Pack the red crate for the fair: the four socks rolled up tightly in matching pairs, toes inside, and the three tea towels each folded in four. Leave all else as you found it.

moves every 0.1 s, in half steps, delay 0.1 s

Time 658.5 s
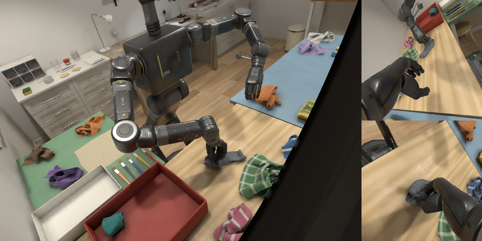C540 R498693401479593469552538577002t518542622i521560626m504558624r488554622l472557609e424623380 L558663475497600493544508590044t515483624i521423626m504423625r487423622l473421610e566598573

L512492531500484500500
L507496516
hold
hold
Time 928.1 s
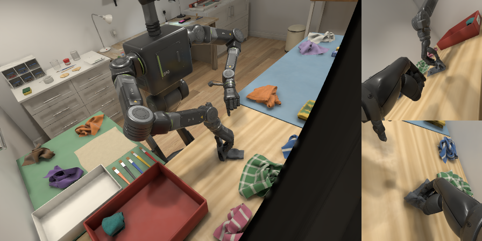C540 R512694420473596502596527495006t516539622i521560624m504560624r488556622l472558609e440609380 L528681461495583444507556583000t521456580i517452625m506456574r490460566l478462560e557627577

R518498497502506524500
R513498498500504519500
hold
hold
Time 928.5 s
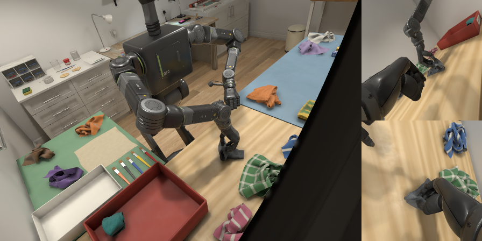C540 R515693420457590504590544491005t516539622i521559624m504559624r488556622l472558609e451607384 L528681461495583444507556583000t521456580i517452625m506456574r490460566l478462560e557627577

hold
hold
hold
R508500498501504510500
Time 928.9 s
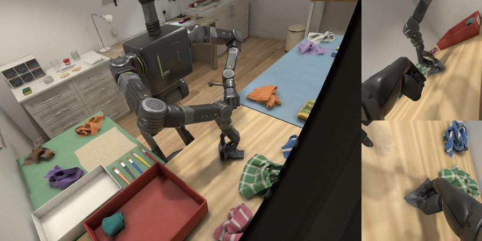C540 R515693420456590504589544491005t516539623i521559624m504559624r488556622l472558609e451607384 L528681461495583444507556583000t521456580i517452625m506456574r490460566l478462560e557627577

R516502496504506521500
R521502496503506525500
R518502497503506525500
R518502497504508524500
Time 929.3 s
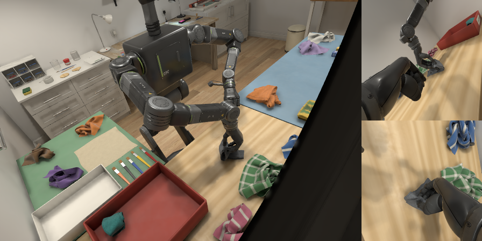C540 R518694419446584507583555489005t516539623i521559624m504559624r488556622l472558609e457608388 L528681461495583444507556583000t521456580i517452625m506456574r490460566l478462560e557627577

R519504495504508524500
R520504494504508524500
R519506495504506524500
R520506494503506523500
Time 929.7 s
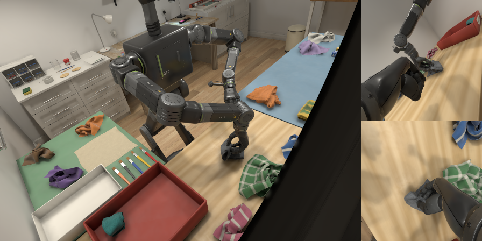C540 R522694419432572514571569486005t516539622i521559624m504559624r488556622l472558609e467612396 L528681461495583444507556583000t521456580i517452625m506456574r490460566l478462560e557627577

R520506494503508523500
R517508494504508524500
R517506494503506518500
R524498491501504510500e548532599
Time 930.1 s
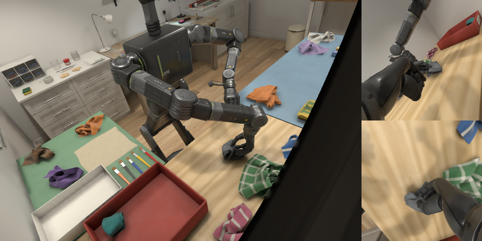C540 R526695418421558520557581486005t516539622i521559624m504559624r488556622l472558609e478618410 L528681461495583444507556583000t521456580i517452625m506456574r490460566l478462560e557627577

R509500493501504510500e540530604
R487506502e525520567
R487502502500500504500e507504523 Le504494498
hold
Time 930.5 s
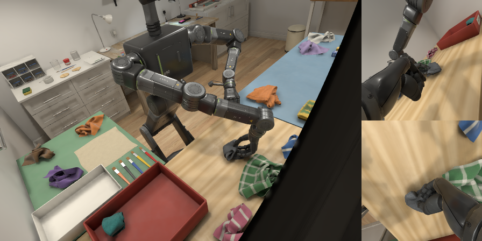C540 R528696418418552523550586486005t516539622i521559624m504559624r488556622l472558609e485624428 L528681461495583444507556583000t521456580i517452625m506456574r490460566l478462560e557627577

R498500496
hold
hold
hold
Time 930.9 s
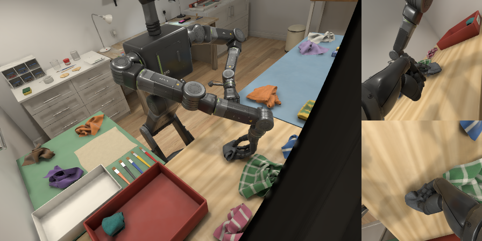C540 R528696417417551523549586486005t516539622i521559624m504559624r488556622l472558609e486624429 L528681461495583444507556583000t521456580i517452625m506456574r490460566l478462560e557627576

hold
R501500498499500495500t501507498i500495499
R501500498498500487500t500506498i500496499m500498500
R498498496496500484500t500504499i500497500
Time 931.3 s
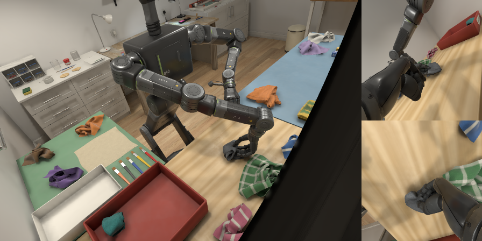C540 R528696417419554522552584485005t516539623i521559624m504559624r488556622l472558609e484624426 L528681461495583444507556583000t521456580i517452625m506456574r490460566l478462560e557627576

R499498497495502481500t500503499l501499500
R500498500496502479500i499498500
R499496502495500478500t500499500i499500500m500501500r500502500l500502500
R497496501495500478500t500495501i500502500m500503500r500506500l500506500e463492450
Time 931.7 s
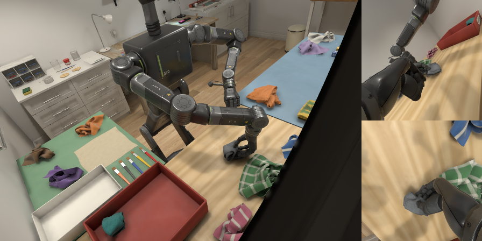C540 R529697417427565520563576482006t516538623i521559625m504559625r488556622l473557609e474625410 L528681461495583444507556583000t521456580i517452625m506456574r490460566l478462560e557627576

R497496501495500478500t499493501i500503500m500504500r500507500l500506500
R496496500495500478500t499492501i500505500m500505500r500508500l500507500
R497496501495500478500l500506500
R496496500495502478500i500503500
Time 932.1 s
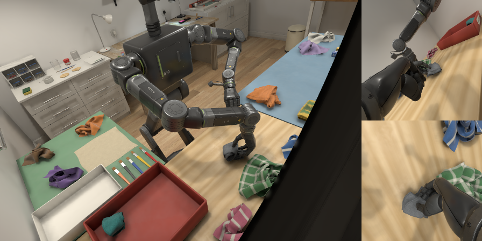C540 R529697417439577517574563479018t515530624i521563625m504564625r488564622l472565610e467623400 L528681461495583444507556583000t521456580i517452625m506456574r490460566l478462560e557627576

R497498501495500481500
R497498501495500478500t500497500i500503500m500503500r500503500l500503500
R497498501493500473500
R497498498491500469500t500496500i500504500m500504500r500504500l500504500
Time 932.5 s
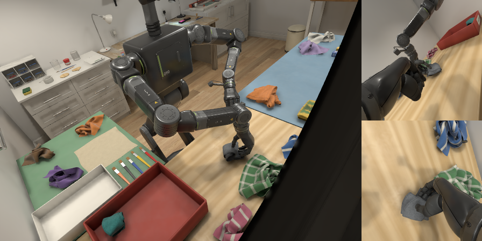C540 R530697417452587513584549476024t515527624i521566625m504566625r488567622l472569610e460624394 L528681461495583444507556583000t521456580i517452625m506456574r490460566l478462560e557627576

R496498500490500466500t501496500i500503500m500504500r500504500l500503500
R495496501490500466500t501496500i500504500m500504500r500504500l500504500
R496496502492500470500t500496500i500504500m500504500r500504500l500504500
R497498501494500475500t500497500
